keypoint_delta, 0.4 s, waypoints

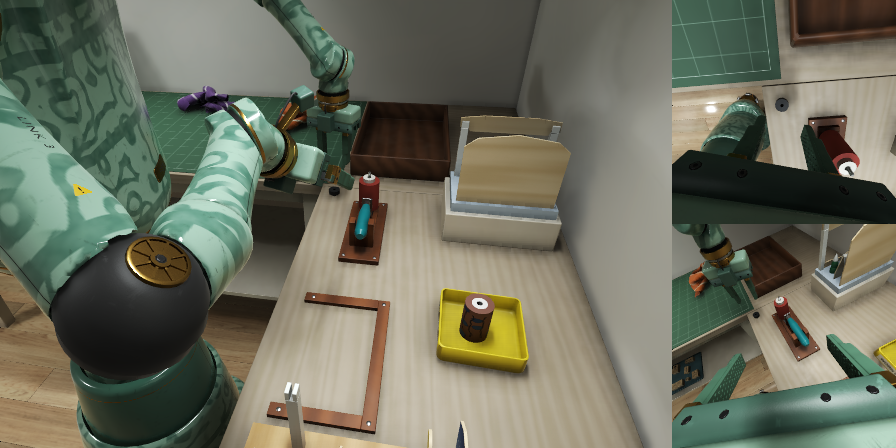R -41 357 637, 36 63 69, 88 0 -47, 110. L -12 474 926, 0 100 -1, 88 -1 -47, 48. Base. Camera 580, -1 58 81, 100 2 0

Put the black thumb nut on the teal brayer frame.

R501500500 L497589503500499500500499500 B500500500
